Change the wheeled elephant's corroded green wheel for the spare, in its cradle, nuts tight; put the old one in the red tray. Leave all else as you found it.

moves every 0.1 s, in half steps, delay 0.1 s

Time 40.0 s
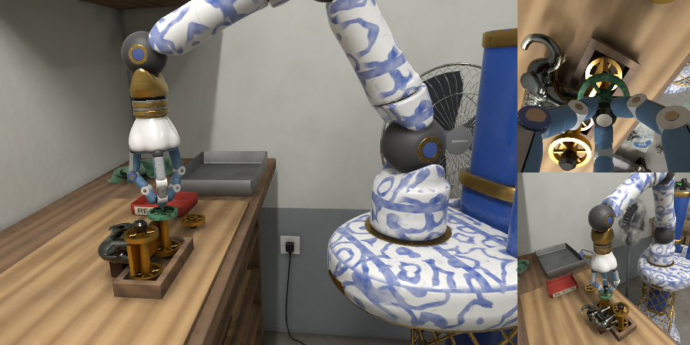C516 R453559421499600501599501484015t500486646i513508645m485508646e528467421

R499482504
R496468512500504500500
R487474533500518500500e494502501
R478490556500530500500
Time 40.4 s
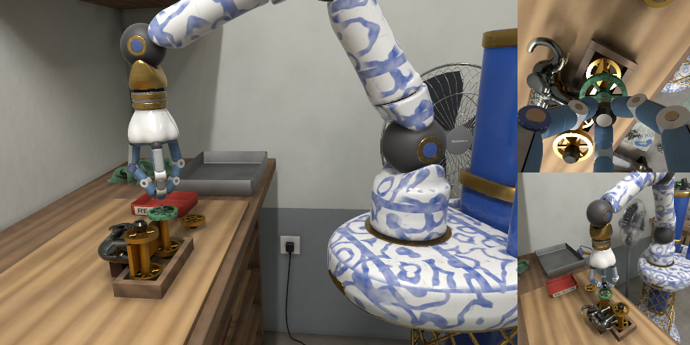C516 R452555423499600500598501481015t500486646i513508645m485508646e529467421

R471498568500536500500
R471500574500538500500
R470500575500538500500
R470502573500538500500
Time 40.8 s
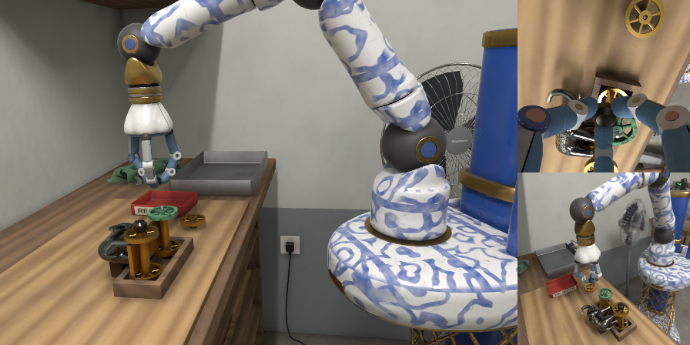C516 R446554437500600500590500456015t500486646i513508645m485508646e524470424

R470514573500538500500
R473534568500536500500
R482566547500524500500t499512494i486492492m516491491
R493592522502512501500
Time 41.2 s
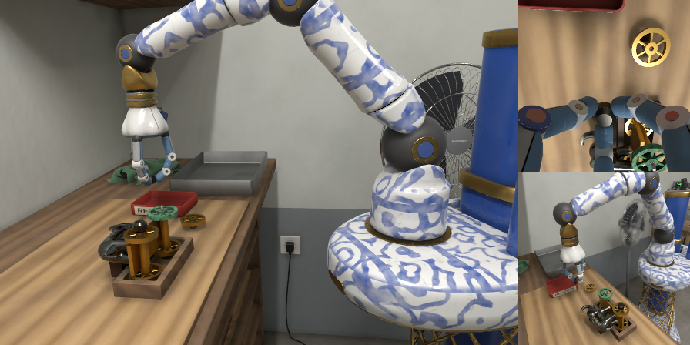C516 R440559452500600500575500434015t500486646i513508645m485508646e516476428

R498600506e469528494
R502596501
R503574500
R503550500t499509496i489495495m512493494
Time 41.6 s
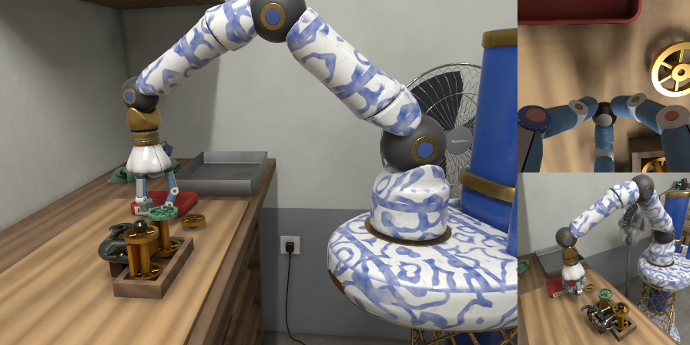C516 R439580453500600500573500432015t500486646i514508645m486509646e509482429

R500532500t500503499i496498498m504497498
R500524500t500499500i501500500m499500500
Rt500499500i501501500m499501500
Rt500498500i501501500m499501500
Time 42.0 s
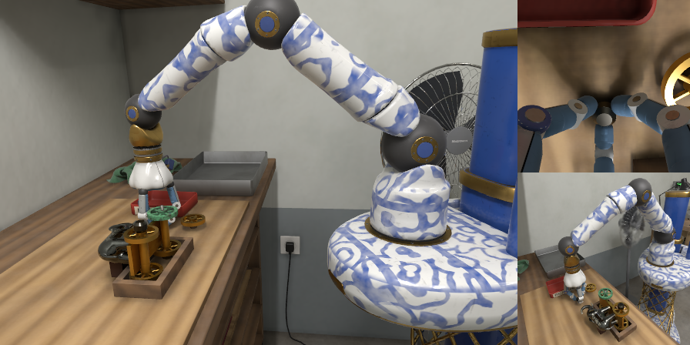C516 R440587453500600500574500432018t500484647i515508646m484509647e506485429

R500500500t500498500i502501500m499501500
Rt500493500i505503500m495502500
Rt500489499i507504500m493503499
Rt500488500i505503501m494503500
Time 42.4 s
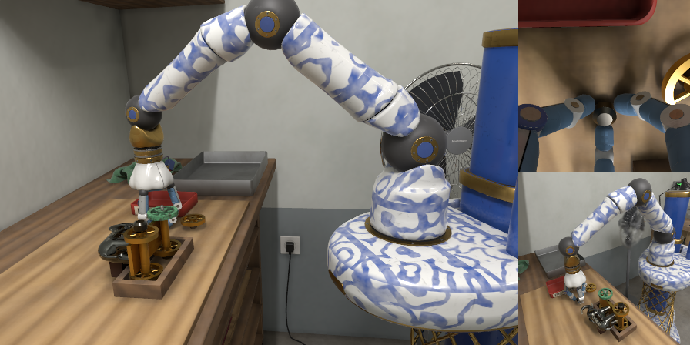C516 R440587453500600500574500432025t500480646i518510646m482511647e506485429

Rt500493500m497501500
Rt500499500i501501500
Rt500502500i501501500
hold
R500496500t500497500i504502500m497502500
R500480500t500494500i507504500m494504500
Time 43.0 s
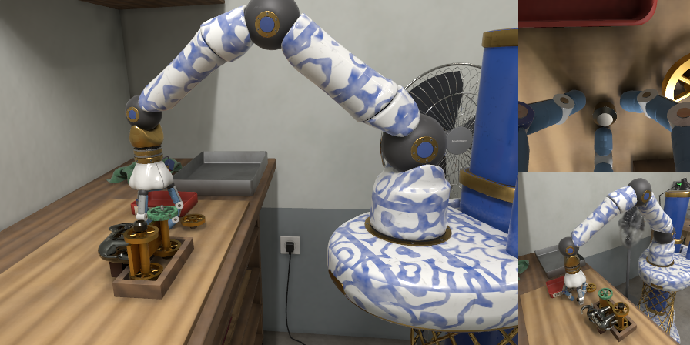C516 R440587453500600500574500432036t500473646i522513646m477513646e506485429

R500458500
R500430500i504502500
R500408500
R498392499
